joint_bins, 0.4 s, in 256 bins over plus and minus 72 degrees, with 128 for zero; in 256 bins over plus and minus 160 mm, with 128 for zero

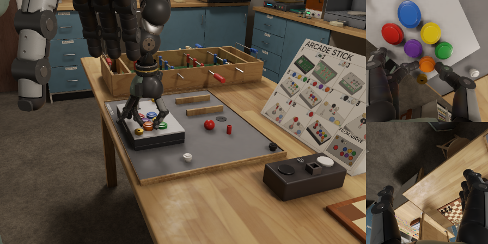R joints -39 139 48 111 -73 32 61, 493 -265 417, 0 0 -100, 0 100 0, 126, tips 0 -75 145, 23 74 147, 0 74 147, -23 74 147. L joints 86 58 -125 121 -57 -21 -42, 362 289 78, 1 0 -100, 99 -17 1, 27, tips 0 23 145, 23 -78 145, 0 -21 146, -23 -84 143. Torso joints 853. Base. Camera 655 -545 507, -20 88 -44, 97 23 2

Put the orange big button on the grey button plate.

128 128 128 128 128 128 128 255 128 128 128 128 128 128 128 128 128 128 128 128 127 128 128 128 128 128 128 25 128 130 129 128 128 128 128 125 129 128 129 129 128 128 128 128
